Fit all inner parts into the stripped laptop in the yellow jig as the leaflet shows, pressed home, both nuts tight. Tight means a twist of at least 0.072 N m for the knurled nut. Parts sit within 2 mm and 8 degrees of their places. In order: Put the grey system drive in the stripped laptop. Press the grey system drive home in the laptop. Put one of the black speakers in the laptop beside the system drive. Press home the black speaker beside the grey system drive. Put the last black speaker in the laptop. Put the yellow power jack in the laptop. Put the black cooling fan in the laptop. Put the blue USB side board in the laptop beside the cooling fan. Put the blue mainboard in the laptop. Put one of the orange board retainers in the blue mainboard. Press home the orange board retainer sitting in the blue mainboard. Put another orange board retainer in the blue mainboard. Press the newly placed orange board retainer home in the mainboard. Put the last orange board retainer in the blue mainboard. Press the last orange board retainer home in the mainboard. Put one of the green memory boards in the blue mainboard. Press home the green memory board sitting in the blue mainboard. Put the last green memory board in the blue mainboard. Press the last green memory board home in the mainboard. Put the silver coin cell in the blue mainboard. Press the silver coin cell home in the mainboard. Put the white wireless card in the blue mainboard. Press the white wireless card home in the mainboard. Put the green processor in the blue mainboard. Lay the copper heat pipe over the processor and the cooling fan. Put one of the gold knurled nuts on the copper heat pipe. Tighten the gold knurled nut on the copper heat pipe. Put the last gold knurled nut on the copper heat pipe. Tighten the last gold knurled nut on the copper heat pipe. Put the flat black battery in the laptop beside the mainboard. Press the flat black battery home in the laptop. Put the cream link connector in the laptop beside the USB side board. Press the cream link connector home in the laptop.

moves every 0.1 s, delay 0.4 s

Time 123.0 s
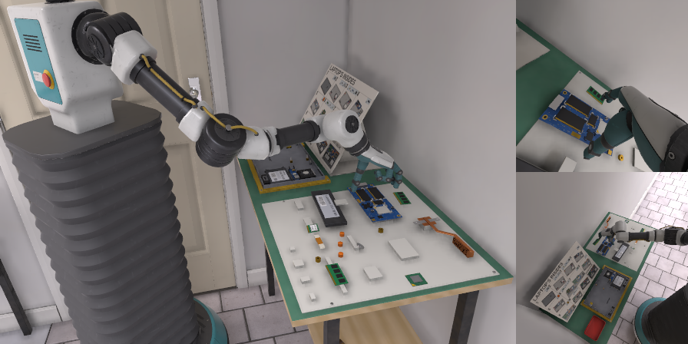C527 R574640504499600500598501517096t515487623i523606624m506606626r490540566l479539559e475583466

hold
hold
hold
hold
hold
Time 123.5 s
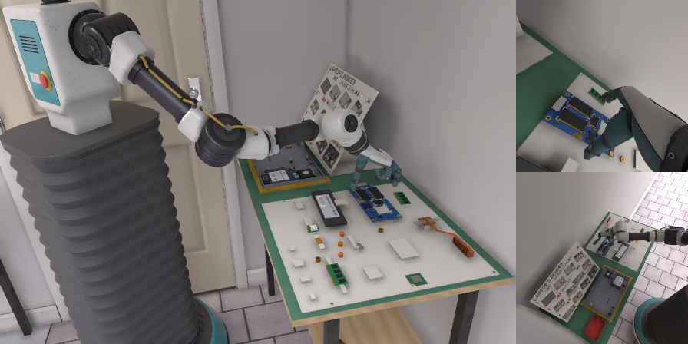C527 R573640502499600501598501518096t515487623i523606624m506606626r490540566l479539559e475584466

hold
hold
hold
R498504501t500505501i500495501m500495499
R498509501500500499500m500495499
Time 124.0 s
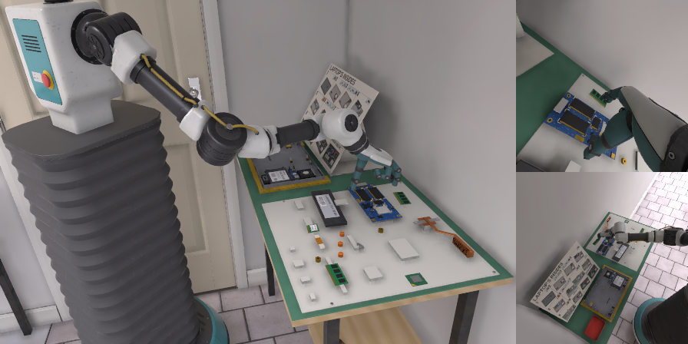C527 R573640502499600500598501518096t515487623i523606624m506606626r490540566l479539559e475584466

R498511501t500506501i500494501m500495500
R498509500500500499500t500506502m500499501
R498504500t500502500m500498500
Rm500498500
hold
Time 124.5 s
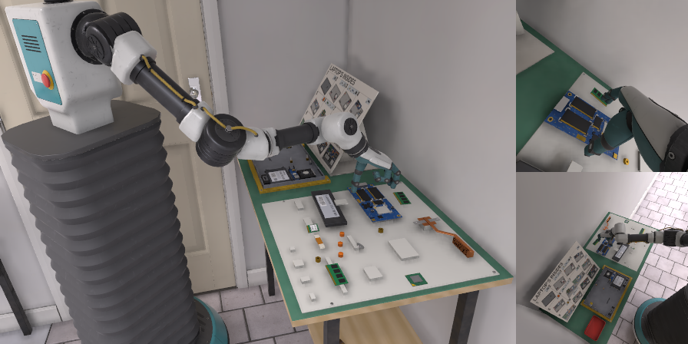C527 R573644503500600500598500517093t515493624i523601625m506601625r490540566l479539559e474585468

hold
hold
hold
hold
hold
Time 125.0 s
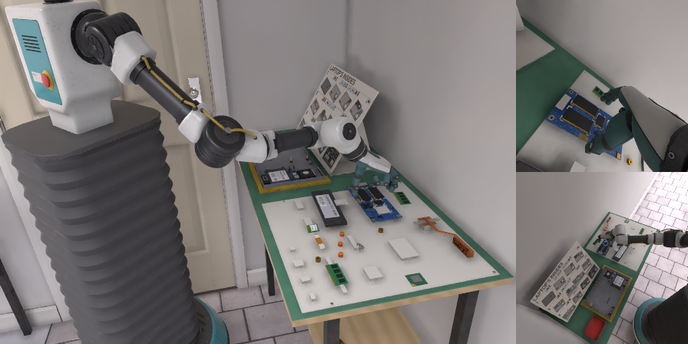C527 R573645502501600500598499518089t515495624i523599626m506599625r490540566l479539559e474586468

hold
R500498500
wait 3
R499503500500500499500
R499509500
R499513501
R499513501
R499511501
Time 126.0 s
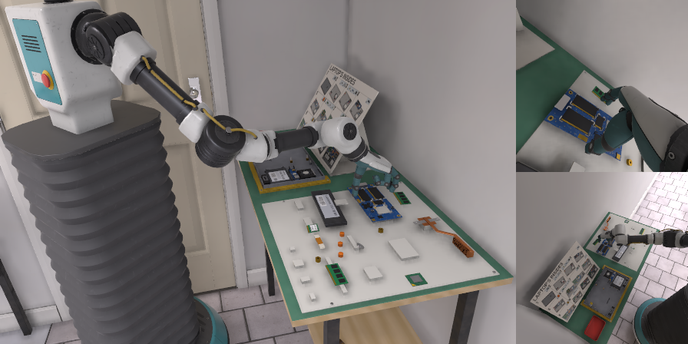C527 R573646502501600500598499518089t515495624i523599626m506599625r490540566l479539559e474586469

R499507501
R499503500
hold
hold
Rt500506500i500495500m500495500
